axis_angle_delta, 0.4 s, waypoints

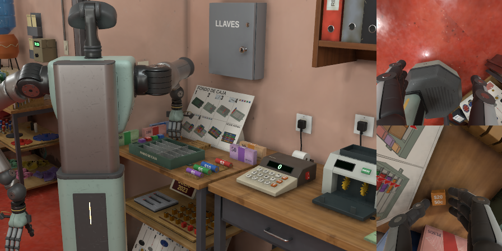R 679 -305 822, -1 0 -100, -95 32 1, 36, tips 0 -28 145, 23 26 147, 0 26 147, -23 27 147. L 134 371 508, 0 0 -100, 97 -25 0, 126, tips 0 76 145, 23 -74 147, 0 -74 147, -23 -74 147. Base. Camera -1659 -319 1518, 96 -2 -26, -2 -100 0

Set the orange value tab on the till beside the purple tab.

right position: 0.0 -0.1 0.0; rotation: -0.39 -0.92 -0.11 0.1; gripper: 3.1; thumb: 0.0 0.4 0.0; index: 0.0 -0.4 0.0; middle: 0.0 -0.4 0.0; ring: 0.0 -0.4 0.0
left position: 0.0 0.0 0.0
base: 0.0 0.0 0.0
